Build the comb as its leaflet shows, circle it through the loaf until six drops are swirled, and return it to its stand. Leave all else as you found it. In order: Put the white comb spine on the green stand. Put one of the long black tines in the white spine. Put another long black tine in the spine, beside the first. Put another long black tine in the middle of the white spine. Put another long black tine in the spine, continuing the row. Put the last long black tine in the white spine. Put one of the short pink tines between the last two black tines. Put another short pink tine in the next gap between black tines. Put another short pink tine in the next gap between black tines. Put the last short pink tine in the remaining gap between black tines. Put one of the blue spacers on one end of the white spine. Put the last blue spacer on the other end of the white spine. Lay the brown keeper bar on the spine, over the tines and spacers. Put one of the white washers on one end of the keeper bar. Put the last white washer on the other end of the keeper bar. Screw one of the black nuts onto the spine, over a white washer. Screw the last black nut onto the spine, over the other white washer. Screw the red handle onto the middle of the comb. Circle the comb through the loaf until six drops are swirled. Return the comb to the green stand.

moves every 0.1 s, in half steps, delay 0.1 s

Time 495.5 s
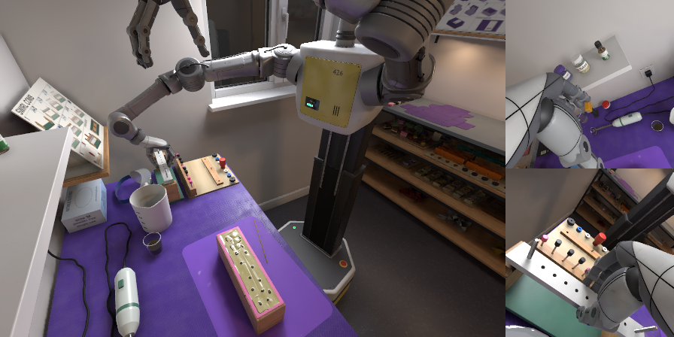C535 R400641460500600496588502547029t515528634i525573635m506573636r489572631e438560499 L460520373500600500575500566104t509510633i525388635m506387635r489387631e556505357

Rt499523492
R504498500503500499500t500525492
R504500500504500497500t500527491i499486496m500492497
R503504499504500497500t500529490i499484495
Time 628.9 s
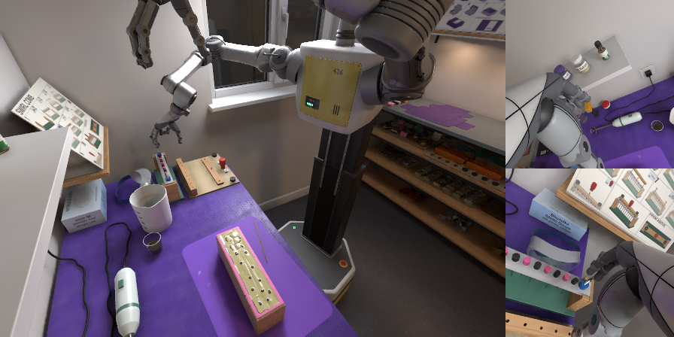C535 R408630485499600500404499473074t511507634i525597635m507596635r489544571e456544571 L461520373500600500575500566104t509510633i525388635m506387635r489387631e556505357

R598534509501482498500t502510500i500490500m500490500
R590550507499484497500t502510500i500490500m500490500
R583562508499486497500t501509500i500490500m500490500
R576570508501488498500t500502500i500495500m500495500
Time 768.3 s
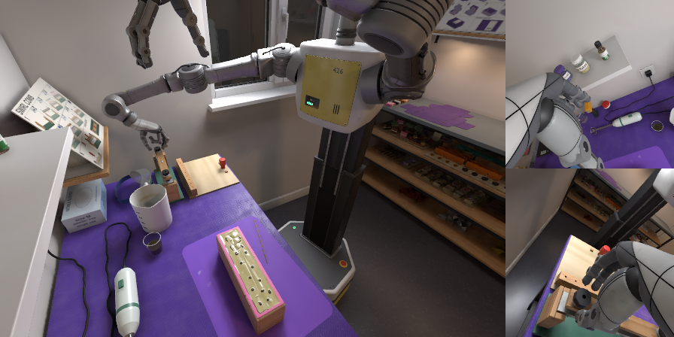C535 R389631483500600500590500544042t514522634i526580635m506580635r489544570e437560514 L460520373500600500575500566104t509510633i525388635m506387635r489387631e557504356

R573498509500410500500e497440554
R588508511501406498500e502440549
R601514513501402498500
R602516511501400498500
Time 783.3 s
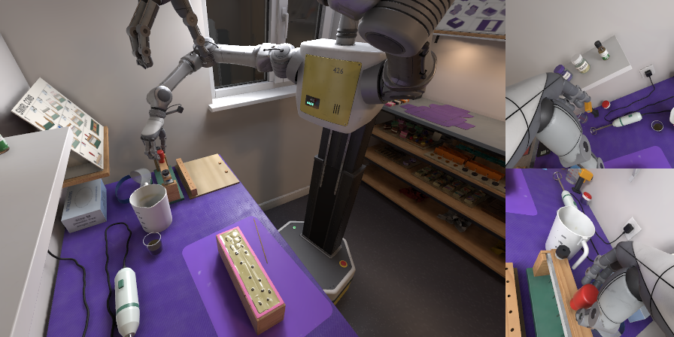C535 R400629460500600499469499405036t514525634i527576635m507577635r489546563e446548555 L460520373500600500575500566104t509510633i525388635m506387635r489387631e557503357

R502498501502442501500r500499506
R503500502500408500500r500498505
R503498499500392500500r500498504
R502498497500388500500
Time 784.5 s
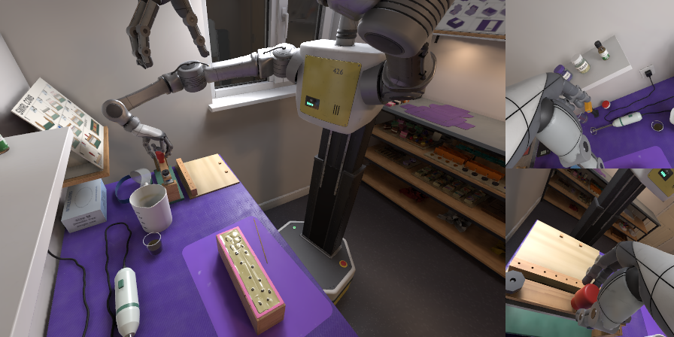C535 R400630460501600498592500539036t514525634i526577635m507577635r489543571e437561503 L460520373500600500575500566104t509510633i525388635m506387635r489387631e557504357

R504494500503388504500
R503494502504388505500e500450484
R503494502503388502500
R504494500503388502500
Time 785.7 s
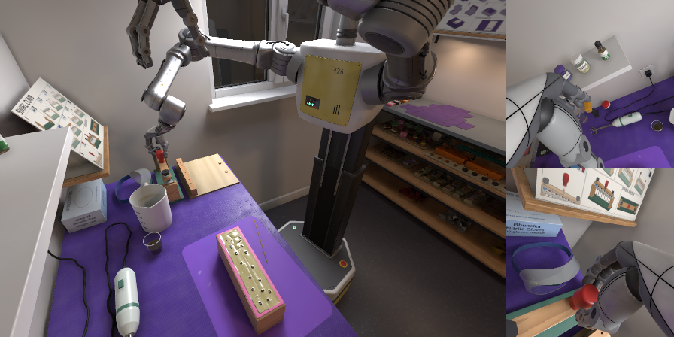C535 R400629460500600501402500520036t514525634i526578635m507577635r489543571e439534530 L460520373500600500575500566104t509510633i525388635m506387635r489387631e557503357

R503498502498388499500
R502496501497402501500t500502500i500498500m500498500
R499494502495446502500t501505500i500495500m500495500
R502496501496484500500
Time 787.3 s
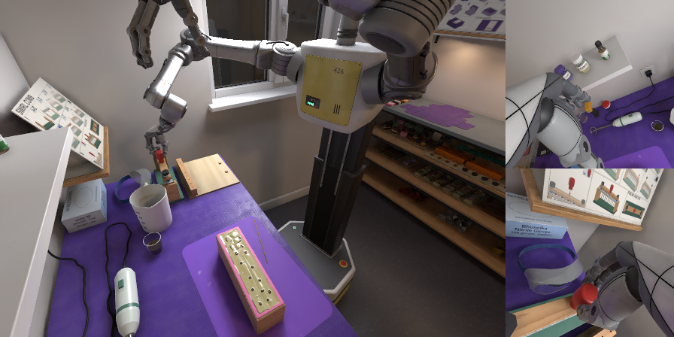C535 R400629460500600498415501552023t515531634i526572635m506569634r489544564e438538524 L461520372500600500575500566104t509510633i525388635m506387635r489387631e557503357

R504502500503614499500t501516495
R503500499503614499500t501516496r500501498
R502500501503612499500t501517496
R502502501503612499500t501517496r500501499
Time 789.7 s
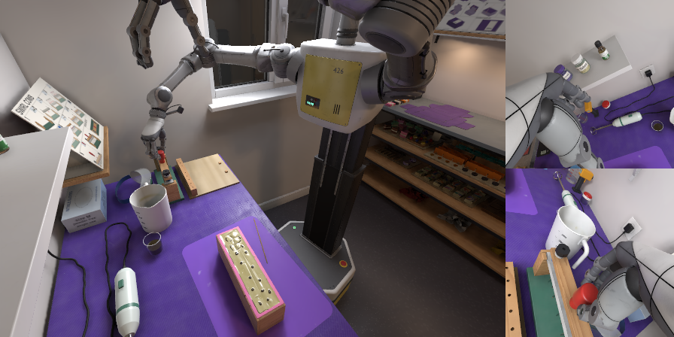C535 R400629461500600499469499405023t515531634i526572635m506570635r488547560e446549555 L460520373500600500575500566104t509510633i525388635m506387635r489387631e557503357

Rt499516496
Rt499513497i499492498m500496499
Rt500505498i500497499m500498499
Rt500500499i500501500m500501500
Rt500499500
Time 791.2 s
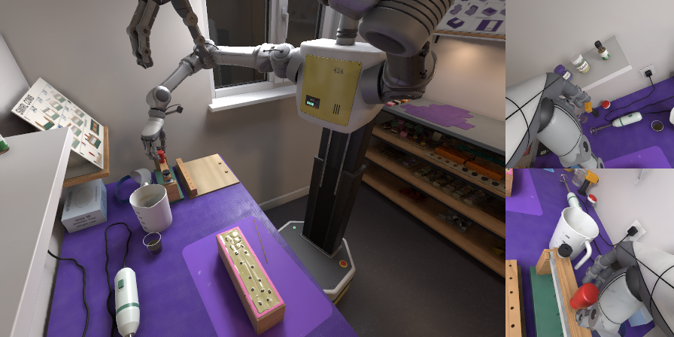C535 R400630461500600501488500401037t514524634i526578636m506577635r489545569e446556553 L461520373500600500575500566104t509510633i525388635m506387635r489387631e557504357

R501496498500392500500
R502496497500388500500r500500501
R505496496500386500500
R507496495503388499500
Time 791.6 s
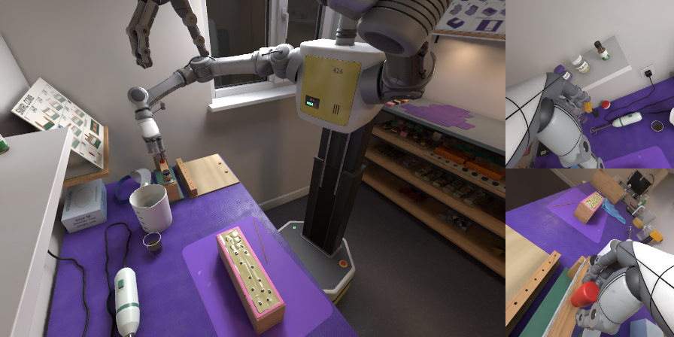C535 R400630461499600499564499424037t514524634i526578636m506577635r489543571e440565534 L460520373500600500575500566104t509510633i525388635m506387635r489387631e557503357

R506494497504388500500
R505494498503386502500
R504494497503388502500
R505494498505388503500
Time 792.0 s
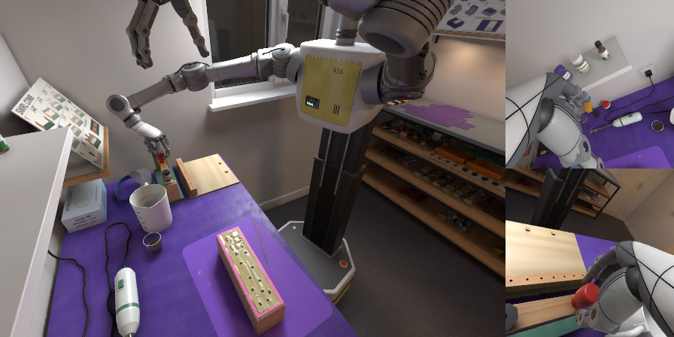C535 R400630460500600498600500497037t514524634i526578636m506577635r489544571e437564509 L460520373500600500575500566104t509510633i525388635m506387635r489387631e557503357

R505494498505388503500
R504494500503388502500e502460448
R504494500503386502500
R503494502503386502500
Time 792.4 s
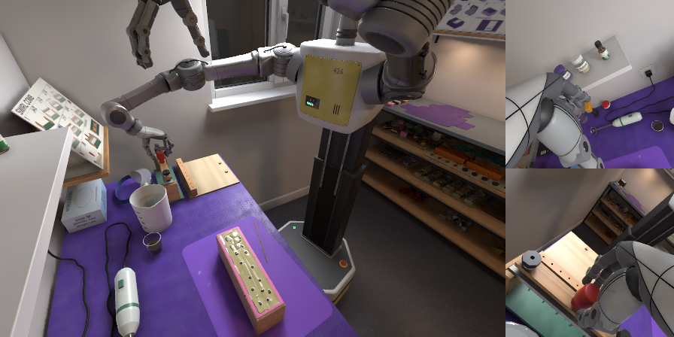C535 R400630460501600498568501573037t514524634i526578636m506577635r489544571e437555501 L460520373500600500575500566104t509510633i525388635m506387635r489387631e557503357

R503494502503388504500
R503494502501388503500
R503494502502388501500
R503496502501390503500
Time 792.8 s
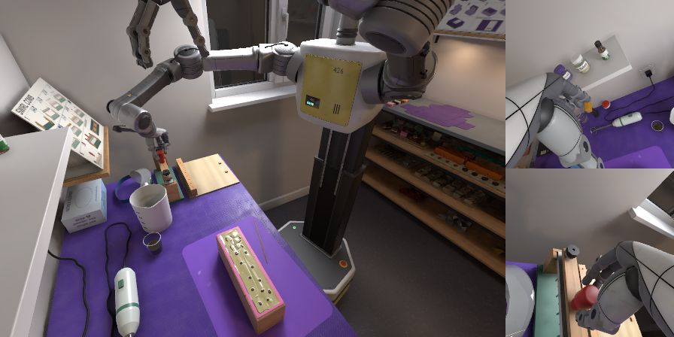C535 R400630460501600499490501599037t514524634i526578636m506577635r489544571e437544508 L460520373500600500575500566104t509510633i525388635m506387635r489387631e557503357

R504496500501390503500
R504496500500390500500
R503496502500390500500
R502496501499388502500
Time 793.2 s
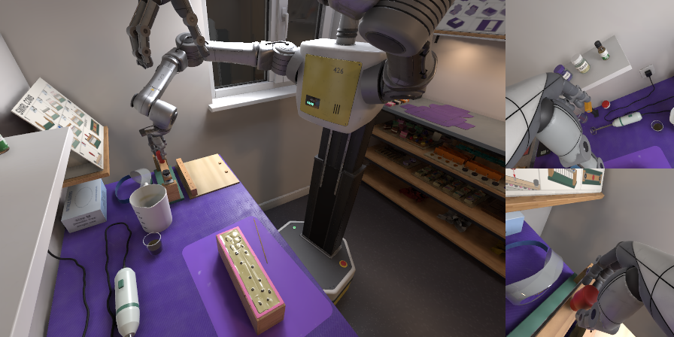C535 R400630460501600500419500559037t514524634i526578636m506577635r489544571e438536522 L460520373500600500575500566104t509510633i525388635m506387635r489387631e557503357

R502496501497388501500
R503496502498388499500
R503496502498390499500i500499500
R502494501496424500500t500503500i500495500m501496500
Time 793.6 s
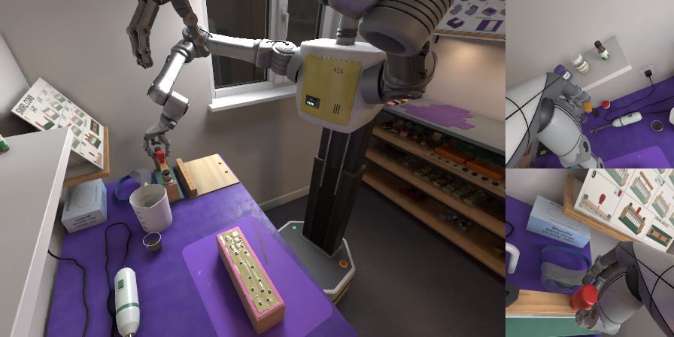C535 R401630461501600502403501478037t514524634i526578636m506577635r489544571e442533541 L460520373500600500575500566104t509510633i525388635m506387635r489387631e557503357

R500494500495468502500t501504500i500494500
Ri500494500m500495500
R503498499t500503500i500495500m500495500
Rt500503500
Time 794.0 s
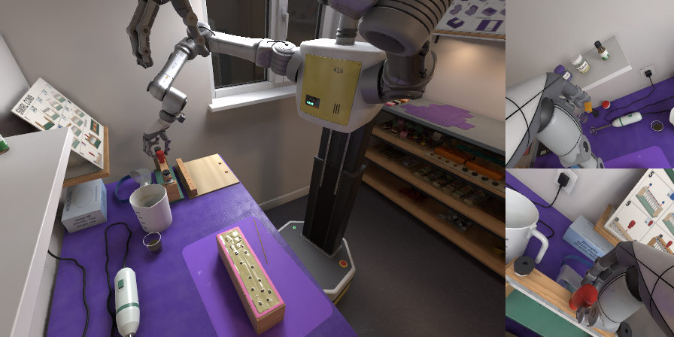C535 R400629460500600500411500454028t515527634i526571636m507572635r489544571e443532544 L460520373500600500575500566104t509510633i525388635m506387635r489387631e557503356

Rt500504499i499497499m500499499r500500499
Rt501509498i499495498m500498498r500500497
R504498500500502500500t501514497i498492498m499495498
R504500500500534500500t501513497i499492498r500500497
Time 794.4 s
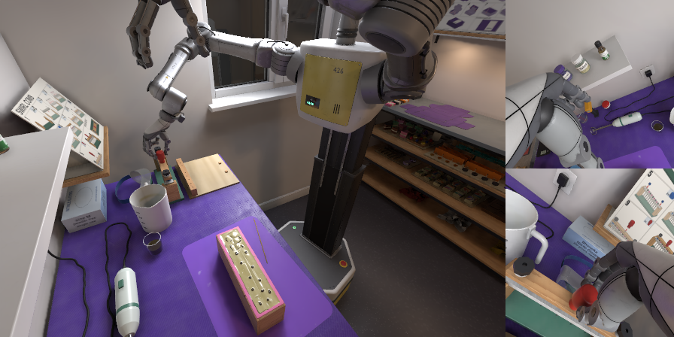C535 R400629461500600500411500455025t515529634i526571636m507570634r489544569e443532544 L460520373500600500575500566104t509510633i525388635m506387635r489387631e557503357

R503500499501580498500t501514497i499490498m500494499r500500497
R504500497500606500500t501515496i498488497m500494498r500500497e473520414
R505502496502612501500t501516496i498489497r500501497
R503500495502614501500t501516496r500501497
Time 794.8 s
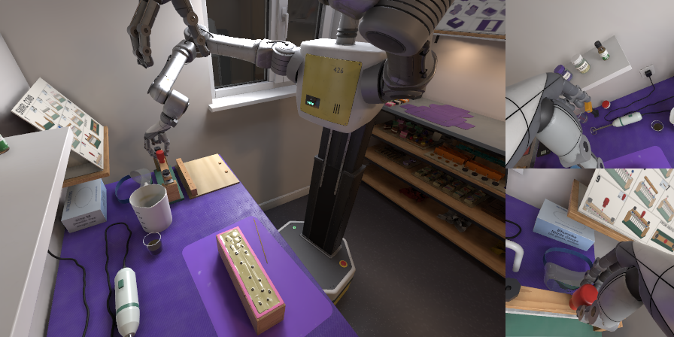C535 R400629461500600499401501512023t515530634i526570636m507568634r489544566e439536531 L461520373500600500575500566104t509510633i525388635m506387635r489387631e557503357

R502500497503614499500t501516495r500501497
R503502499503614499500t501516495r500501497
R503502499503614499500t501517495e493540407
R503500499503612499500t501517496m500496499r500501498
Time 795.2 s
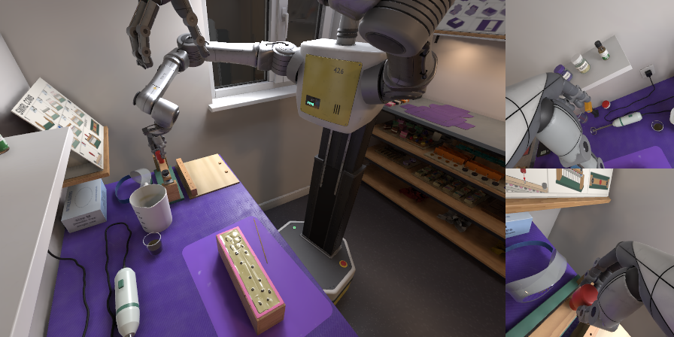C535 R401629460500600499444501583023t515529634i526569636m506568634r489545562e437543513 L460520373500600500575500566104t509510633i525388635m506387635r489387631e557503357

R503500499503612499500t501517496r500501499
R503502499500614500500t501517496
R502502501500612500500t501517495e504546447
R501502503500612500500t500517495
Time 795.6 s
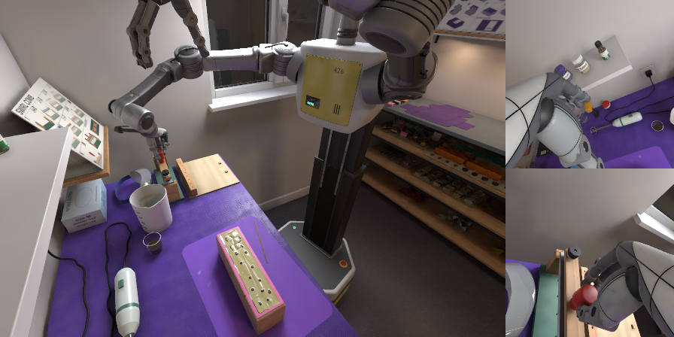C535 R401629460500600499525501597023t515529634i526570636m507568634r489546560e437552502 L460520373500600500575500566104t509510633i525388635m506387635r489387631e557503357

R502500501500614500500t500517495
R501502503500614500500t500517495
R501502503500612500500t500516495
R502502505498612499500t500516496m500495498
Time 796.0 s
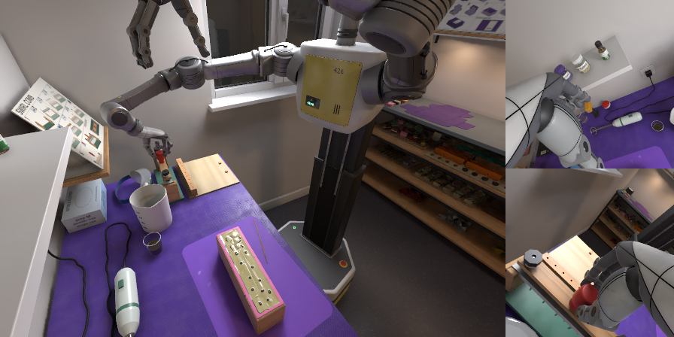C535 R400629460500600500589500546023t515530634i526570636m507569635r489546560e438560502 L460520373500600500575500566104t509510633i525388635m506387635r489387631e557503357

R502502505497614501500t500516496
R503502506499614502500t500516496
R503502506498614499500t500516496
R503502506498614499500t500517496
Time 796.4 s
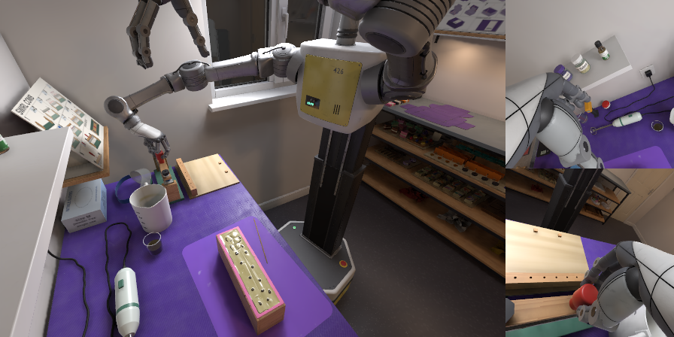C535 R400630460499600501593501464023t515530634i526570636m507568634r489546560e438564522 L460520373500600500575500566104t509510633i525388635m506387635r489387631e557503357

R503502506497614501500t500516496
R503502506497614501500t500516496
R503502506496614500500t500516496
R504502505497610501500t500516496
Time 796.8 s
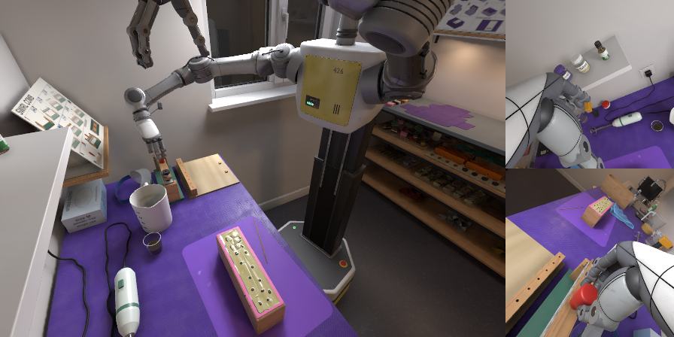C535 R400630460500600502535502406023t515530634i526570636m507568634r489546560e443560547 L460520373500600500575500566104t509510633i525388635m506387635r489387631e557503357

R504502505497604501500t500516496m500495499
R503502502496580500500t499516495e508442523 Le495506502
R504502500497540501500t499516496
R504502500499512502500t499516496
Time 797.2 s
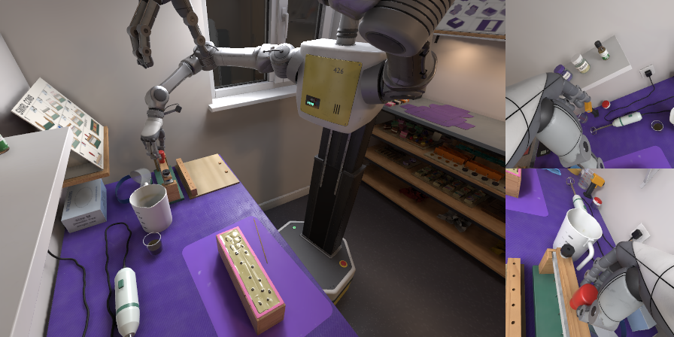C535 R400630460501600500471500404023t515530634i526570636m507569635r489546560e446549554 L461520373500600500575500566104t509510633i525388635m506387635r489387631e557504357

Rt499516496
Rt499516495
R504498500t499516495
Rt499516496
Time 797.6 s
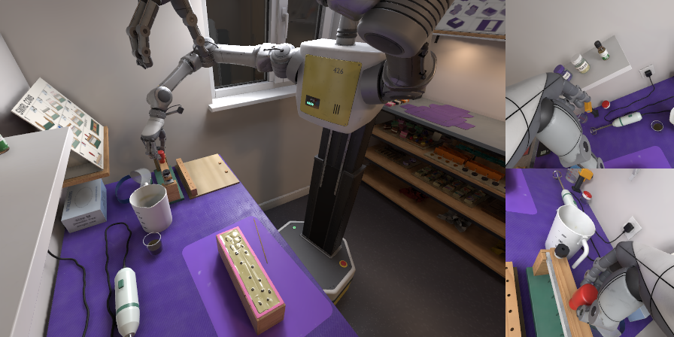C535 R400630460500600500468500405023t515530634i526570636m507569635r489546560e446548555 L460520373500600500575500566104t509510633i525388635m506387635r489387631e557504357

R503498499t499516496
Rt499516496
Rt499516495
R504498500t499516495
Rt499516495
Rt499516496
Rt499512497i498492498m500497499
Rt500504499i499497499m500499499
Rt500499500i500501500m500501500
hold
Ri500501500m500501500
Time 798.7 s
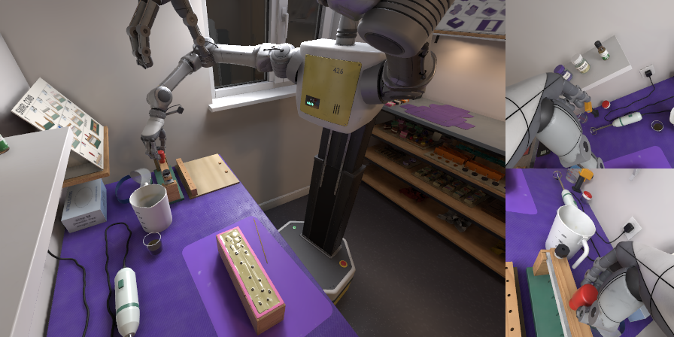C535 R400630460500600500469500405027t515528634i526572636m507570635r489546560e446548555 L460520373500600500575500566104t509510633i525388635m506387635r489387631e557504357

Rt500499500i500501500m500501500
Rt500497500i500503500m500503500
Rt499494500i500506500m500507500r500499503
Rt499496500i500504499r500498506
Rt500499500r500497507
R503496499500494500500r500499506
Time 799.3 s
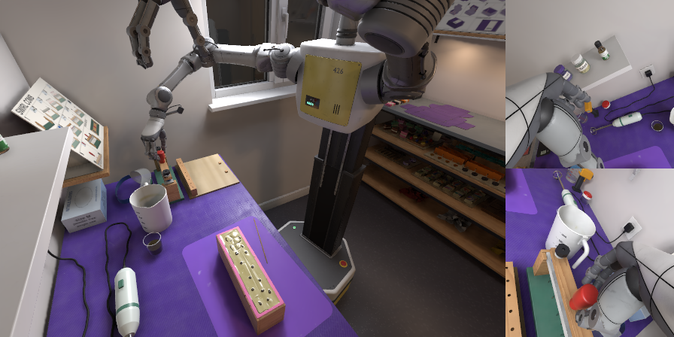C535 R400630460500600500468500405038t514523634i526577635m507577635r489544566e446548555 L460520373500600500575500566104t509510633i525388635m506387635r489387631e557504357

R503496499500460500500r500500504e496548491 Le494502503
R502498501500426500500r500500503
R501502503500406500500
R503500499500394500500
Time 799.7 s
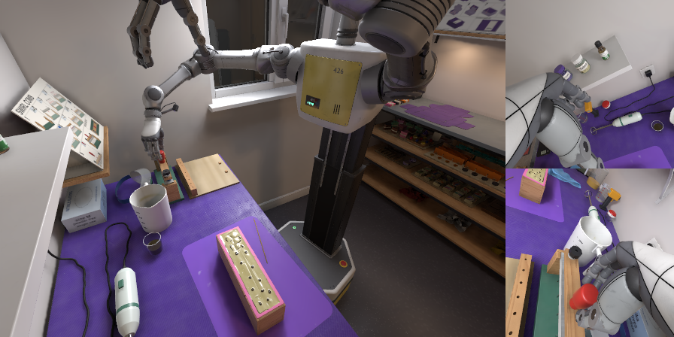C535 R400630461500600500515500401037t514524634i526577635m507577635r489544571e444559550 L460520373500600500575500566104t509510633i525388635m506387635r489387631e557504357

R504498497500388500500
R503494495502388501500
R505496496502388501500
R505496498503388499500
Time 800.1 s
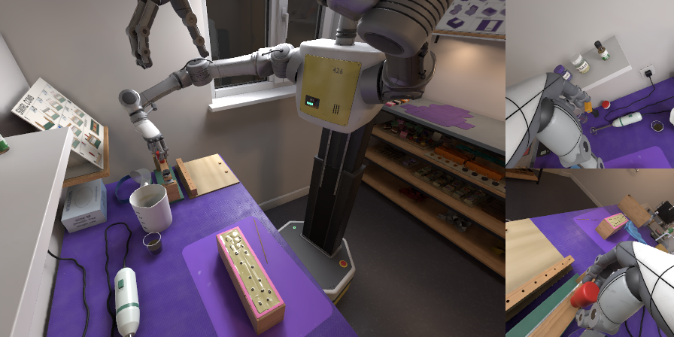C535 R400630460500600498584499445037t514524634i526577635m507577635r489543571e439565527 L460520373500600500575500566104t509510633i525388635m506387635r489387631e557504356

R505494498504386500500
R505494498505388503500
R505494498503388502500
R505494498503388502500
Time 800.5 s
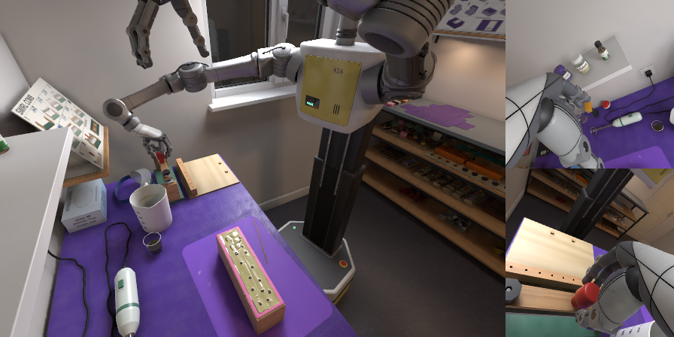C535 R400630460501600498596500526037t514524634i526577635m507577635r489543571e437562505 L460520373500600500575500566104t509510633i525388635m506387635r489387631e557503357

R504492500505388503500
R505494503505386503500
R503494502503386502500
R503494502501388503500e496448507
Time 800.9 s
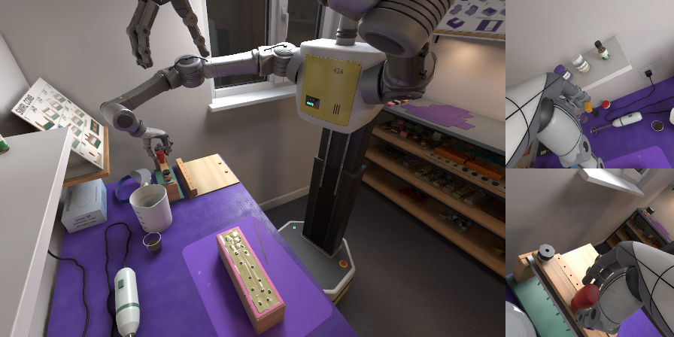C535 R400630460501600499544500590037t514524634i526577635m507577635r489543571e437554502 L460520373500600500575500566104t509510633i525388635m506387635r489387631e557503357

R504494500501388503500
R503494502502388501500
R502496501502388501500
R503496502499388502500
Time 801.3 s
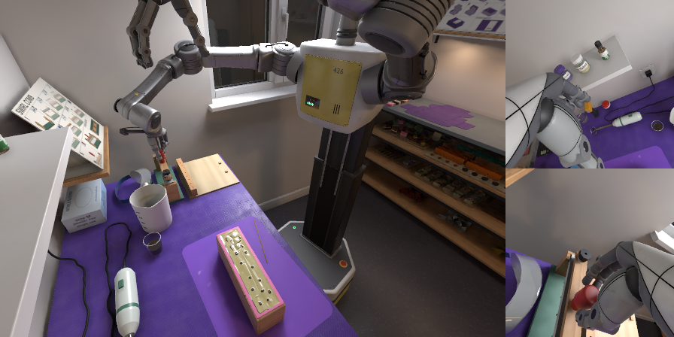C535 R400630460501600500461500592037t514524634i526577635m507577635r489543571e437542510 L460520373500600500575500566104t509510633i525388635m506387635r489387631e557503357

R504496500499390502500
R504496500499390502500
R503496502499390502500
R503496502500390500500
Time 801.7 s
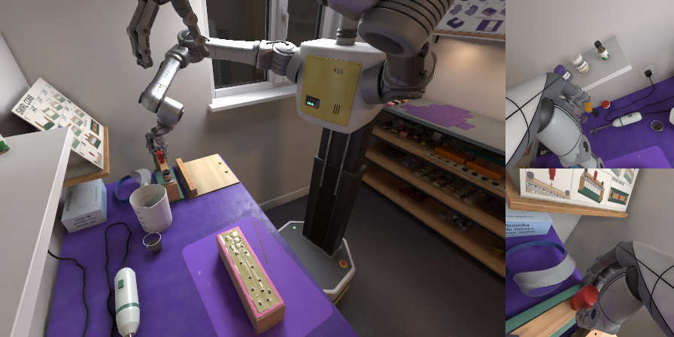C535 R400630460500600500405500532037t514524634i526577635m507577635r489543571e438535527 L460520373500600500575500566104t509510633i525388635m506387635r489387631e557503357

R502496501498388499500
R503498502497388501500i499501500
R501496503496418503500t500503500i499498500m500497500
R499494502496464500500t501504500i500494500m500493500
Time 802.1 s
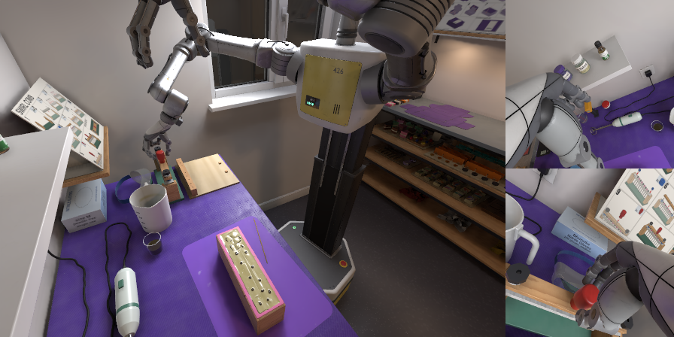C535 R401630461499600501409500458036t514525634i525577635m507577635r489543571e443532543 L460520373500600500575500566104t509510633i525388635m506387635r489387631e557504357

Rt501504500i500491500m500496500
Rt501503500i500497500m500496500
Rt500499500i500499500m500496500
Rt500506499i500499500m500498500
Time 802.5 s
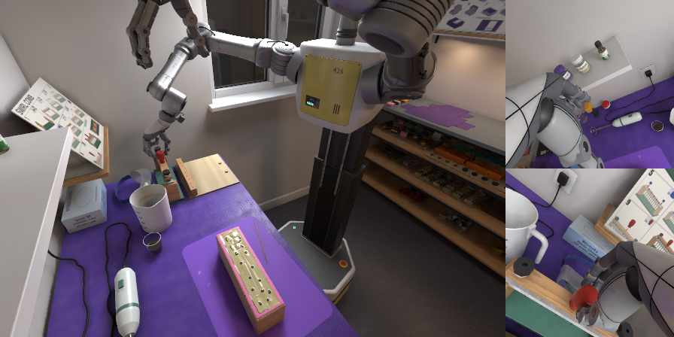C535 R400629460500600500411500455028t515527634i526571635m507570635r489543571e443532544 L460520372500600500575500566104t509510633i525388635m506387635r489387631e557504356

Rt501512497i499495499m500496498r500500497
Rt501511498m500497498
R504500500500530500500t501511497i499494498m500495498r500500497
R505502498500574500500t500511498r500500497
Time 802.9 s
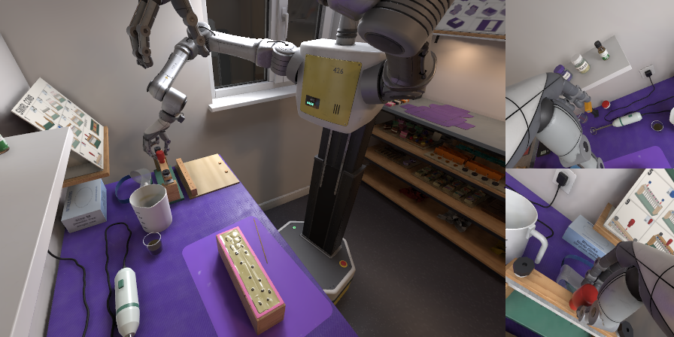C535 R400630461501600500407500463024t515530634i525571635m507569634r489544568e443533543 L460520373500600500575500566104t509510633i525388635m506387635r489387631e557504357

R504500497502602501500t500512498i499493499r500500497
R504500497502612501500t501513497i499492498m500494498r500501497e474520400
R504500497502614501500t501516496i499492498r500501497
R504500497503614499500t501516496i499492498r500501497
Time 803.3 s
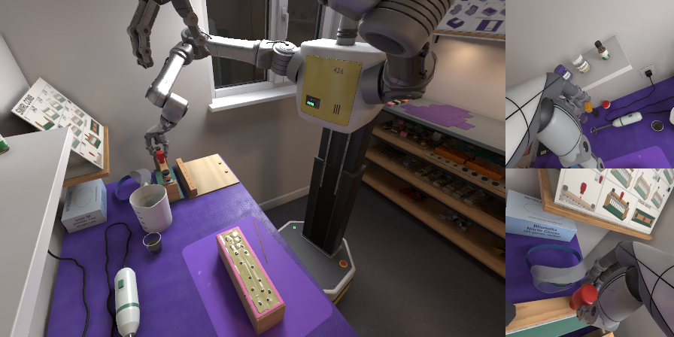C535 R400630461500600499409501541024t515529634i526570635m507568634r489544564e438536526 L461520373500600500575500566104t509510633i525388635m506387635r489387631e557504357

R504500497503614499500t501516496r500501497
R503502499503614499500t501516496
R503502499503614499500t501516496r500501498
R503502499503614499500t501516496r500501499
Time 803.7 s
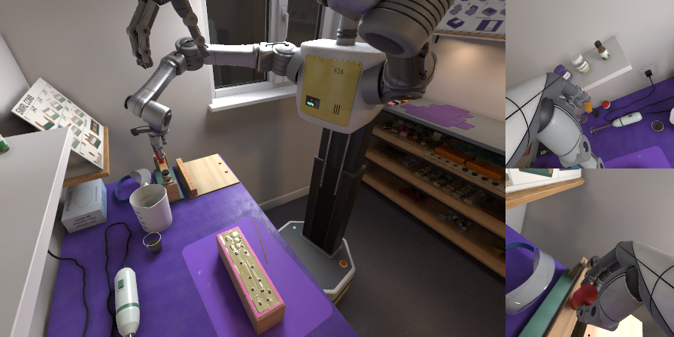C535 R400630460500600499470501595024t515529634i526570635m507568634r489546561e436545510 L460520373500600500575500566104t509510633i525388635m506387635r489387631e557504357

R503502499501612498500t501516496
R502502501500612500500t501516496e504544445
R503502502500614500500t501516496
R501502503500614500500t501516496
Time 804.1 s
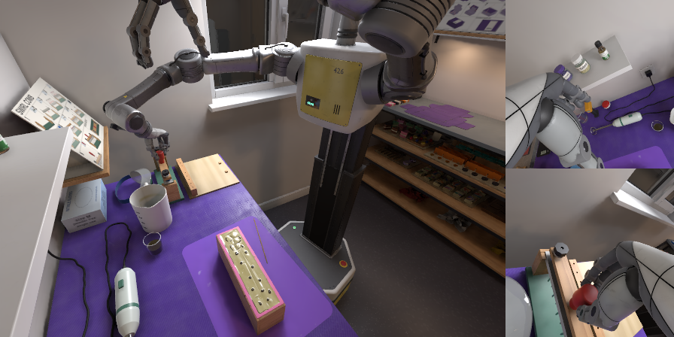C535 R401630460500600500552501585024t515530634i526570635m507569634r489546560e437554501 L461520373500600500575500566104t509510633i525388635m506387635r489387631e557503357

R501502503500612500500t501516496
R501502503500612500500t501516496
R502502505498612499500t500515496
R502502505498614499500t500515495i498491497
